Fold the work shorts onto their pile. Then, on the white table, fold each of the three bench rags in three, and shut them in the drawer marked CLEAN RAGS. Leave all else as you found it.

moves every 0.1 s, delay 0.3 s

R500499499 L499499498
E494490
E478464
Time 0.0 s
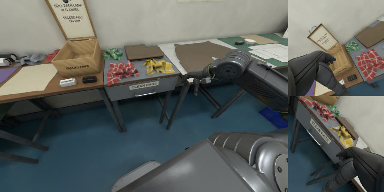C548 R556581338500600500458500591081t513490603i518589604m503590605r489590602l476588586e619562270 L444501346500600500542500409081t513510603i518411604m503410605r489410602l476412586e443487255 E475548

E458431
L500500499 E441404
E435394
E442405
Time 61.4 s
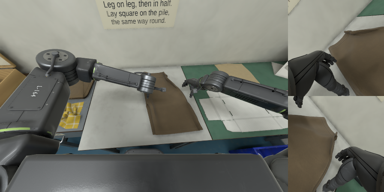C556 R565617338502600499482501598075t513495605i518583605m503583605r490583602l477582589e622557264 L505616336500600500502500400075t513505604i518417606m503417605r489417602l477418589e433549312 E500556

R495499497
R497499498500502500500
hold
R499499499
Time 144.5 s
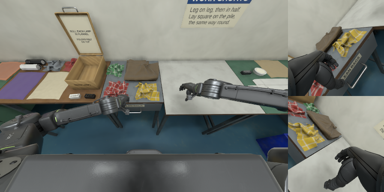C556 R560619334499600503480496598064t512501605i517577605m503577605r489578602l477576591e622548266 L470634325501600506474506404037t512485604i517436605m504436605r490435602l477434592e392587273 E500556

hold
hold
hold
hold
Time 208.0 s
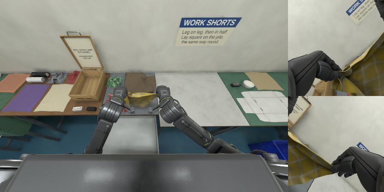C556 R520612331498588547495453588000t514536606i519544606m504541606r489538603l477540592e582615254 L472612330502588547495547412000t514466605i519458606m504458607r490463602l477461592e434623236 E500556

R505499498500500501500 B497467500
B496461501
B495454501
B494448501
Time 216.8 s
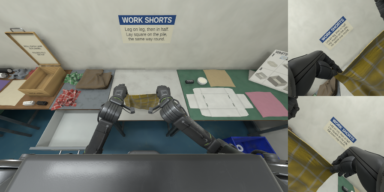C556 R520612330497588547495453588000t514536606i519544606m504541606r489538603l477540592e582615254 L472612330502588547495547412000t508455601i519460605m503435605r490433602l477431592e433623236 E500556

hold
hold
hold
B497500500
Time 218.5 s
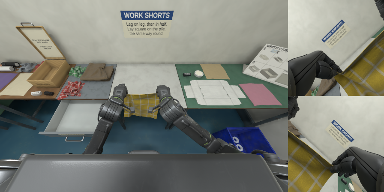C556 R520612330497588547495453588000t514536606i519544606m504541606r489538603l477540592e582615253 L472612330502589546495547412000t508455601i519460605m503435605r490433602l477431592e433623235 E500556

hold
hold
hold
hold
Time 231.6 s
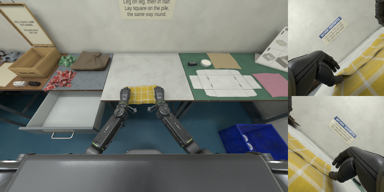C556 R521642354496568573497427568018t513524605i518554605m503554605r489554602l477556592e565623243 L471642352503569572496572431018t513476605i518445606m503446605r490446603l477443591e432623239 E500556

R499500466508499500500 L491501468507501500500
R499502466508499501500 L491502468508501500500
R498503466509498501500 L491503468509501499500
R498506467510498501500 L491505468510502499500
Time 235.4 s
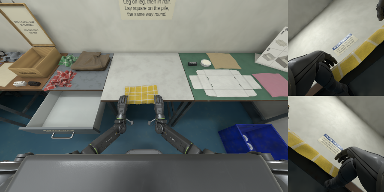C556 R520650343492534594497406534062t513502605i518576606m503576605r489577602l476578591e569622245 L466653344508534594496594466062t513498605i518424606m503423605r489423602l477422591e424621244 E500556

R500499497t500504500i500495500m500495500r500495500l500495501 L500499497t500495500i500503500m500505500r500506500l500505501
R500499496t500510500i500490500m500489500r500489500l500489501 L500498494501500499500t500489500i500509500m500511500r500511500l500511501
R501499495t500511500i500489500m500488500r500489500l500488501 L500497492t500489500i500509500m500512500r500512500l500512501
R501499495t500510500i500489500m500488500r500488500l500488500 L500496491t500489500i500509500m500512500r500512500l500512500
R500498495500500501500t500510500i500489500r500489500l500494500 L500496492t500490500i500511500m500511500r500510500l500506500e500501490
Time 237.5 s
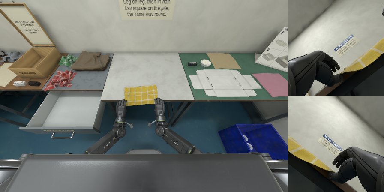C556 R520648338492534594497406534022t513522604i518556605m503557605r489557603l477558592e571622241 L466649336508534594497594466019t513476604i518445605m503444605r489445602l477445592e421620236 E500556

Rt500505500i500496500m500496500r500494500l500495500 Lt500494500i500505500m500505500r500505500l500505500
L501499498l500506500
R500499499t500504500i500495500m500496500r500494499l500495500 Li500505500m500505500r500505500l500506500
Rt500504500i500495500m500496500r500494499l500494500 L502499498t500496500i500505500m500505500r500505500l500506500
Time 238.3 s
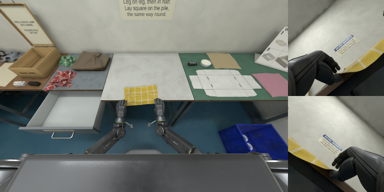C556 R520648338492534594497406534010t513528604i518550605m503551605r489549602l477550592e571622241 L466649336508534594497594466008t513471604i518451606m503451605r489450602l477451592e421620235 E500556

R500499499t500504500i500495500m500495500r500495500l500494499 L501499497t500495500i500507499m500505500r500506500
R500499498t500504500i500494499m500495500r500495500 L502499498t500494500i500506498m500505500r500506500
Rt500506500i500494498m500495500 Lt500493500m500505500
Rt500507499i500494498m500494500l500499500 L501499499i499502500m500502499
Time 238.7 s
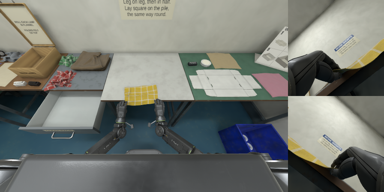C556 R520648338492534594497406534001t513532605i518545606m503547605r489542602l477543592e571622241 L466649335507534594498594466000t513468605i518456606m503457605r489457603l477458592e422620235 E500556

Rt500503499m500494499 Lt501488496i499505498m500504498
Rt500510497i499495498m500497498 L500499499500499500500t502480493i498510496m501507496
Rt501516495i498492497m501497498 Lt502478492i498512495m501508496
Rt501522492i498489496m501496497
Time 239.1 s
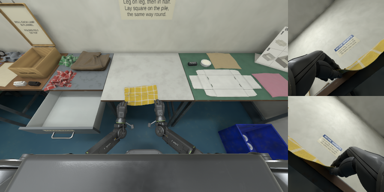C556 R520648338492534594497406534000t513532606i519543606m503543607r489538602l477540591e572621241 L467649335507534594498594466000t512467606i518457606m503458607r489462603l477460592e422620235 E500556

Lt503478492
Lm501507497
hold
hold
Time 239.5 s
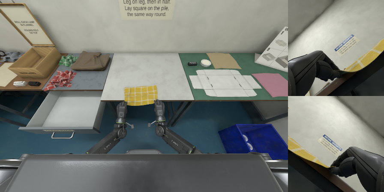C556 R520648338492534594497406534000t512533606i518543606m503542606r489538602l477540592e572621241 L467648335506534594498594466000t510466606i514458605m503460606r489462603l477460592e422621234 E500556

hold
R501495501497500499500 L500496500497500500500
R501491502493500499500 L500491502493500501500
R501485505487500498500 L499486504487499501500
R500481507483500498500 L500482506483499501500
R500479509480500498500 L500480508480498501500
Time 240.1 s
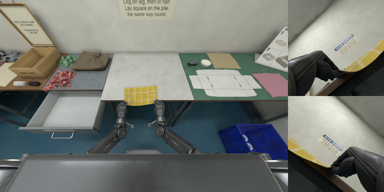C556 R520648338492536593497407536000t512533606i518542606m503542606r489538602l477540592e572621240 L467648335506536593498593464000t510467606i514458605m502460606r489462603l477460592e422620233 E500556

R499478510479500498500 L500480509479499501500
R500478512480500498500 L499480511479499501500e540507479
R499477514481499498500 L499479512481500500500e519504498
R498480516481499498500 L500480513481500500500e491500520
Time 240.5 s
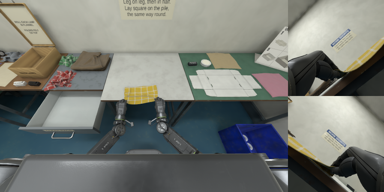C556 R521643341494553584496415553000t512533606i518542606m503542606r489538602l477540592e570622233 L467644338503553585498585447000t510467606i515458605m502460606r489462603l477460592e427621226 E500556

R497484517479499498500 L501484514480500501500e472497536
R497489517478499498500 L502490515478500501500e468495544
R497491517477499498500 L502494514477500501500
R498492517477499498500 L501494514477499501500
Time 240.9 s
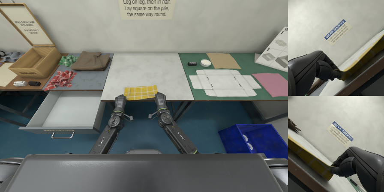C556 R521637345495570571495428570000t512534605i518543606m503542606r489538602l477540592e569622238 L466638342502570572499572430000t510467606i515458605m502460606r489462603l477460592e428622229 E500556

R498492517477499498500 L500494515477499501500
R498494517478499498500 L500495516477499500500
R498495518478499498500 L499496517477499500500
R498497519478499498500 L499497517477499500500
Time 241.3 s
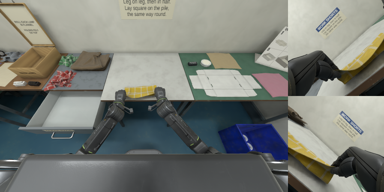C556 R520634350496585552493448585000t512534605i518543606m503542606r489538602l477540592e572620252 L466636346501585553499553415000t510466606i515458605m502460606r489462603l477460592e422620243 E500556

R498499520478500498500 L499498517478499500500
R498501520478500498500 L500500518478499500500
R498503520478500498500 L500502518478499500500
R498505520478500498500 L500503518478499499500e511484543
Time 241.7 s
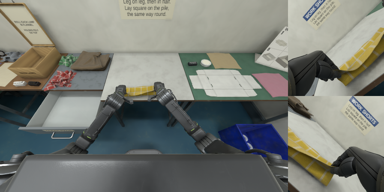C556 R520634356498595530492470595000t512534605i518543606m503542606r489538602l477540592e570616266 L466636351500595530500530405000t510466606i515458605m502460607r489462603l477460592e423618257 E500556

R498507520478500498500e484476541 L501504518478499499500e500476547
R498508520478500498500e487472542 L501505517478499499500e482461554
R499510519478500498500e489468542 L498507517478499500500e478453555
R499512518478500498500e487465541 L495510516478498500500e485453551
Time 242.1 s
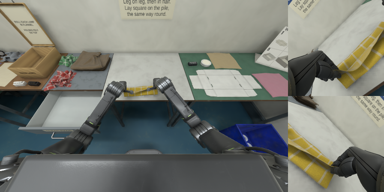C556 R519636361500600506491494599000t512534605i518543606m503543606r489538602l477540592e565610278 L466637356500600506501506400000t510466606i515458605m502460607r489462603l477460592e426613270 E500556

R499513517479500498500e483464539 L494512516478498500500e498459543
R500512514482500498500e482467532 L495511513482498499500e506469534
R500510510486500499500e483473525 L497508510486499499500e510478525
R501506506 L498504506491499499500e509486515
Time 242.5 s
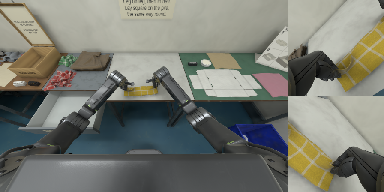C556 R519640367502598481491519598000t512534605i518543606m503543606r489538602l477540592e561600291 L466640360500598482502482402000t510466606i515458605m502460607r489462603l477460592e421599286 E500556

R500502502496500500500 Le506493509
hold
hold
hold
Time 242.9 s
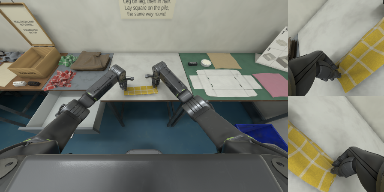C556 R519643370503594467491534594000t512534605i518543606m503543606r489538602l477540592e557593297 L465643363501594466503466406000t510466606i515458605m502460607r489462603l477460592e423594292 E500556

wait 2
R501499499t502516494i499492497m500497498r500503501l499502501 L501499500t503482494i502509497m501504497r500497500l499498500
R501498500500501500500t501498499i500507501m500511500r499511502l496512503e501495503 L501498501t502500499i503496501m500489500r499486502l496488502e500495504
R501497500t501477501i500527502m500524501r498531502l498529502e502493505 L501497501t502522500i502472502m499473500r499469502l498471501e499492505
R501496501t501468499i500530500m501532499r500534500l500532499e503492505 L501497502t502530499i501468501m501467500r498465500l500469499e499490506
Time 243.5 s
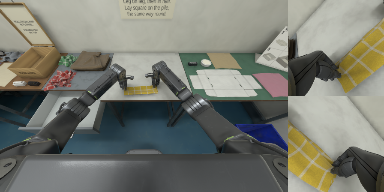C556 R518643370503594466491534594000t512534605i518543606m503543606r489539602l477540592e557593297 L465643364501594466503466406000t511466606i515458605m502460607r489462602l477460592e423593293 E500556

R501497500500501500500t501471499i499528498r501522498e502492505 L501497502t501530498i500471499m501476499r501476498l503476497e499491506
R500497501i499514497r502509498l502511497e502493505 L501497502t500517498i500483497m502487498l502488497e501491506
R500497501t500494499i500507498m500504500r501505498l502506498e501493505 L501497502i500490497r502496499l502494498e500492506
R500497501500501500500e501493504 L501497502t500502500i500496498r501498499e500492505
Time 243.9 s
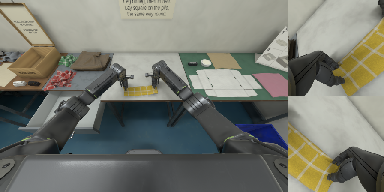C556 R519642370503594466492534594050t513508605i518569607m504573606r488571604l475572593e558591298 L465642364501594466503466406049t513491606i517431609m503429607r488427604l475428592e423591294 E500556

Re501493504 L501498502m500499500e500492505
R500498501 L501497502e501492505
R500498501r500501500e501493504 L501498502e501492505
R500498501e501492504 L501498502501499500500e501492505
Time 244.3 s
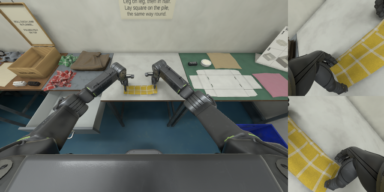C556 R519641371503594466493534594062t512502604i518576605m504577605r489576602l477578591e559589299 L465642365501594466503466406062t513498605i517423605m504424605r490424602l477422591e422589296 E500556

Re501492505 L501498502e502492506
R500498501 L502498502e502492506
R500498501 L502498502e503492506
R499498501e499493504 L502498502500499500500e504492506
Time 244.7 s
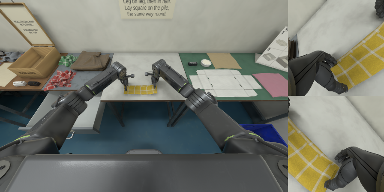C556 R519641372503594466494534594062t512502604i518576605m504577605r489577602l477578591e560587301 L466641366502594466504466406062t513498605i517423605m503424605r490423602l477422590e422586297 E500556

R499498501e499492505 L503498502e504493506
R500499501e499492505 L503498502e504493506
R500499501
hold
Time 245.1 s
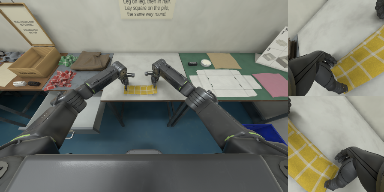C556 R518641372503594466494534594062t512502604i518576605m504577605r489577602l477578591e560585302 L466641367502594466505466406062t513498605i517423605m503424605r490423602l477422590e422584299 E500556

hold
L500499499
hold
hold
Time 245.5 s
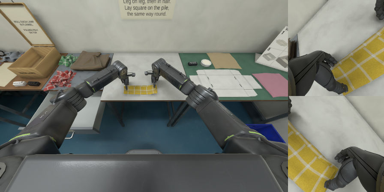C556 R518641373503594466494534594062t512502604i518576605m504577606r489577602l477578591e560584302 L467641368502594466505466406062t513498605i517423605m503424605r490423602l477422590e422583299 E500556

R499499498501500500500 L501500502
R498500498502501500500e500498501 L503500505501501500500
R496502497502502501500e501497501 L505501507502502500500
R494503497503503501500e500498501 L507502506502503501500
R492505494503505501500e500502499 L509506503502503501500
R492506491502506500500 L509508499502504500500
R494505487 L507507493502503500500
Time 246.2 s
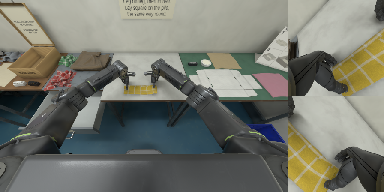C556 R517641373502594467495533594062t512502604i518576605m504577605r489577602l477578591e560583302 L468641370502594467504467406062t513498605i517423605m503424605r490423602l477422590e425583300 E500556

R496503484 L505504487
R497501482501501500500 L503502483
R499501481 L502501482501500500500
R500500481501500500500 L501500481
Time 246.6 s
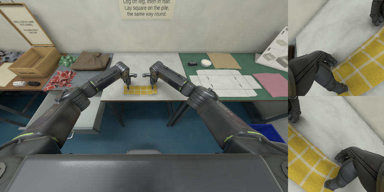C556 R515643370500595469500531595062t512502604i518576605m504577606r489577602l477578591e562585301 L470644370500595469500469405062t513498605i517423605m503424605r490423602l477422590e425584300 E500556

R500500481501500500500e515502495 L501500482501500500500
R500500481502500500500e516499497 L500500482501500500500i501501500e487502494
R500500481e516497498 L500500482502500500500e487499495
R501500481e515497497 L500500481e486497495
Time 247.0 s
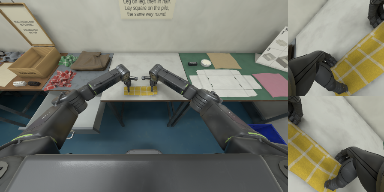C556 R514644365500596470500530596062t512502604i518576605m504577606r489577602l477578591e566587299 L471644364500595470500470405063t513498605i517423605m503424605r490423602l477422590e421586297 E500556

R501500481501500501500e513497497 L500500481e487496496
R501500482e513497497 L500500481501500500500
R500500482501500500500e512497498 L500500481501500500500
R500500481501500500500e511496498 L501500481501500500500e489500495
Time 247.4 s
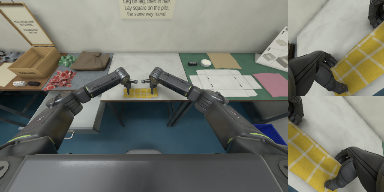C556 R514644359500596472500528596062t512502604i518576605m504577606r489577602l477578591e572587298 L471644359500596472500472404062t513498605i518424605m503424605r490423602l477422590e416585295 E500556

R500499482501500500500e511496499 L500500481501500500500e489497496
R500499484501500500500e509495499 L500500484501500500500e491495498
R500500488e507494500 L500500487e493494499
R501500492
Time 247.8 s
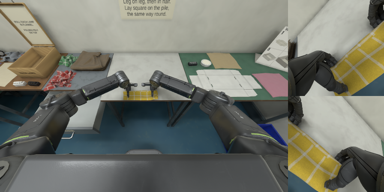C556 R514644354500596474500526596062t512502604i518576605m504577606r489577602l477578591e576586297 L471644353500596473500473404062t513498605i518424605m503424605r490423602l477422590e412585294 E500556

hold
hold
hold
R500494499503500500500t500504500i500497500m500497500r500497500l500497501 L500494499502500500500t500498500i499504500m500503500r500503500l500506501
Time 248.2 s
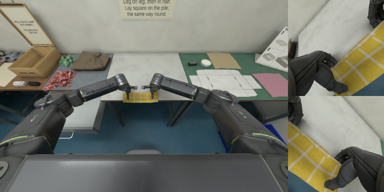C556 R514644350500597475500525597062t512502604i518576605m504577606r489577602l477578591e578584297 L471645350500597474500474403062t513498605i518424605m503424605r490423602l477422590e410584293 E500556

R501489499506500500500t500510500i500491500m500492500r500491500l500492501e507492502 L499489499505500500500t500492500i499506500m500508500r500509500l500508501
R502485498510499500500t500503500i500499500m500500499r500494500l500495501e512488502 L499486498510500499500t500489500i500506500m500510500r500505500l500507501
R504486495514499500500t500508500i500496500m500498499r500494500l500495500e515489499 L498485495515500499500i500506500m500505500r500505500l499505500
R504489489518499500500t500503500i500496500m500496500 L497488489518501500500t500497500i500506500m500504500r500504500
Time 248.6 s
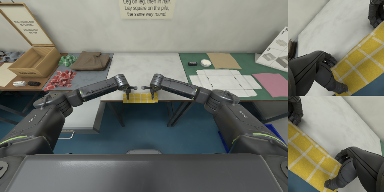C556 R514643350500597477500523597055t513505604i518573605m504574606r489574602l477574592e579584297 L471643350500597476500476403057t513496605i517427605m503427605r490427602l477427592e410583293 E500556

R504492483520499500500t500505500m500495500r500496500l500496500 L497491483521501500500i500501500m500501500r500506500l500504500
R503495477521499501500i500496500m500495500l500498500 L497494478522501500500t500495499i500503500m500503499r500503500l500501500
R503496474522499501500i500499500m499500500 L497496475522502500500t499500500i500501500m500501500
R504499474522498501500t500507500i500496500m500498500 L497498474522502499500t500494499i500504500m500502500l500499500
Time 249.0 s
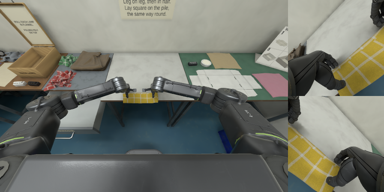C556 R516640348500600494499506600044t513511604i518568605m504569605r489568602l477569592e584582296 L470640348500600494500494400043t513489605i518433605m503433605r490433602l477433592e404584289 E500556

R504501474522498501500t500501500i500499500m500500501 L496501474522502499500t500501500i500501500m500500501
R504503474522498501500t500506500i500496500m500497500 L497503474522502499500e487512475
R504505474522498501500t500497500i500501500m500498500 L497505474522502499500i500499500e489513475
R504506476522498501500e508525472 L497507476522502499500e492513476
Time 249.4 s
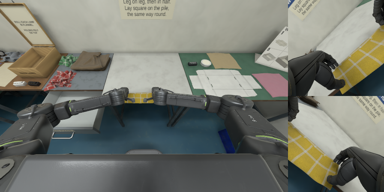C556 R517639342500598518497482598037t513516604i518564605m503567605r489566602l477568592e590586290 L469639341501598518498518402037t513485604i518436605m504435605r490434602l477433592e398587281 E500556

R504508479522498501500e506528468 L497508479522502499500
R504510484523499501500e503530466 L497510483522501499500
R503512488523499501500e500529467 L497512488523501500500
R503515491523500501500e496529468 L498514491523500499500e506521479
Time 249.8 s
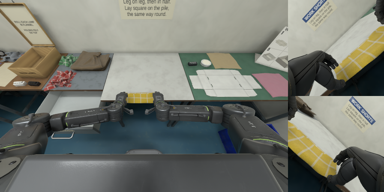C556 R518640335498591541496459591039t512514604i518565605m503566605r489566602l477568592e593593282 L467640335502591541496541409040t513487604i518435605m504435606r490434602l477433592e395591273 E500556

R503517493522500501500e493527468 L498516493523500499500e509524477
R502517494522500502500e490526470 L498516494522500499500e512526475
R502516495522500501500e488524473 L498515495522500499500e514525476
R502512499520500501500e488519479 L499512499519501500500e514521481
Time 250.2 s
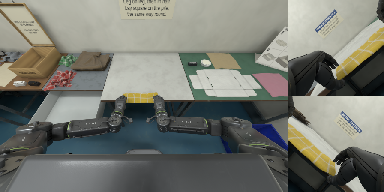C556 R519644333497578562496438578039t512513604i518565605m503566605r489566602l477568592e592602272 L467644333503578562497562422040t513487604i518435605m504435606r490434602l477432592e396597267 E500556

R501509504516499501500e488514486 L499508505516501500500e514517488
R501505513513499501500e487511492 L500506514513501500500e514514494
R500504521511500501500e486510496 L500504521511500500500
R501502523508500500500e486508498 L500502522508500499500
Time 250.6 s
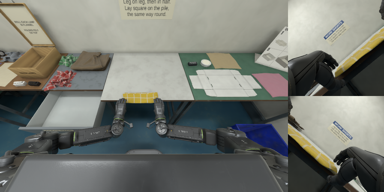C556 R519648334496563578497422562039t512513604i518565605m503566605r489566602l477568592e588608265 L466648333504563578497578437040t513487604i518435605m504435606r490434602l477432592e400604260 E500556

R501501520506500500500e488506499 L500500520506500500500
R501500513e493504500 L499499513504500500500
hold
hold
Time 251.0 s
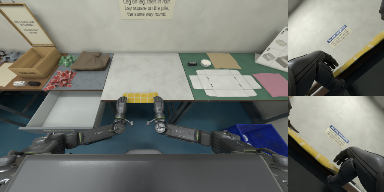C556 R519649340495554584497416554039t512513604i518565605m503566605r489566602l477568592e584611263 L466649340505554584497584446040t513487604i518435605m504435606r490434602l477432592e405607261 E500556

L500499500
hold
hold
R500499499t500505500i500495500m500495500r500495500l500496500 Lt500495500i500504500m500506499r500505500l500505500
R500498498 L500499499
